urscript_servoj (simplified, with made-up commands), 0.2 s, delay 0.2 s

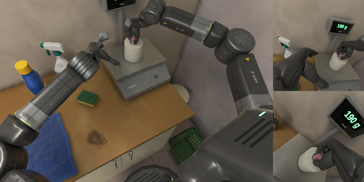R joints 107 30 -94 67 -102 65 -145, 676 -181 209, 1 0 -100, 100 9 1, 24, tips 16 26 125, 21 65 126, 4 66 125, -12 59 122, -28 62 109. L joints 98 30 -84 96 59 -52 102, 597 -22 246, 14 -70 -70, -98 -17 -2, 96, tips 15 16 121, 20 -106 124, 4 -110 123, -13 -111 120, -28 -108 100. Torso joints 260. Camera 112 154 738, 46 -31 -83, -50 -86 5
right: servoj([1.8702, 0.5235, -1.6446, 1.1684, -1.7745, 1.1341, -2.5230])
right: rq_move(190)
right: set_thumb([0.016, 0.026, 0.125])
right: set_index([0.021, 0.065, 0.126])
right: set_middle([0.004, 0.066, 0.125])
right: set_ring([-0.012, 0.059, 0.122])
right: set_little([-0.028, 0.062, 0.109])
left: servoj([1.7170, 0.5309, -1.4574, 1.6694, 1.0327, -0.8999, 1.7770])
left: rq_move(0)
left: set_thumb([0.015, 0.016, 0.121])
left: set_index([0.020, -0.106, 0.124])
left: set_middle([0.004, -0.110, 0.123])
left: set_ring([-0.013, -0.111, 0.120])
left: set_little([-0.028, -0.108, 0.100])
set_torso([0.260])

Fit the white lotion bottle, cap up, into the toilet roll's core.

right: servoj([1.9268, 0.5163, -1.6201, 1.1457, -1.7378, 1.1970, -2.5558])
right: rq_move(165)
right: set_thumb([0.015, 0.023, 0.125])
right: set_index([0.021, 0.071, 0.126])
right: set_middle([0.004, 0.071, 0.125])
right: set_ring([-0.012, 0.072, 0.122])
right: set_little([-0.028, 0.073, 0.109])
left: servoj([1.7176, 0.5314, -1.4573, 1.6711, 1.0320, -0.9005, 1.7781])
left: set_index([0.021, -0.109, 0.122])
left: set_little([-0.028, -0.107, 0.100])
